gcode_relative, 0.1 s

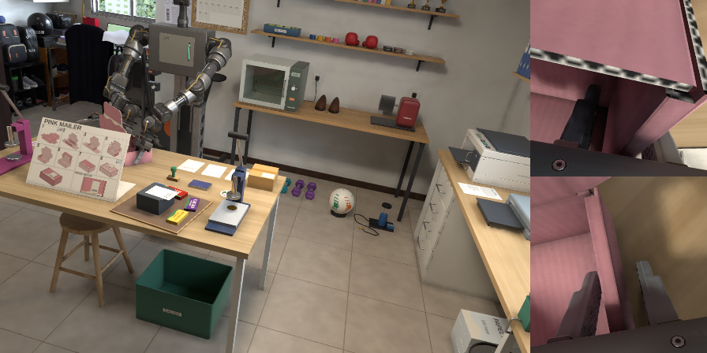R 557 -165 27, 39 -29 -87, -60 -80 0, 34. L 693 13 27, 40 -29 -87, 59 81 0, 34. Base. Camera 2468 927 914, -90 -12 -42, -19 97 13

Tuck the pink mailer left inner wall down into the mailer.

T1 G91 G1 X-0.7 Y1.2 Z18.8
T2 G91 G1 X-2.3 Y0.6 Z19.6
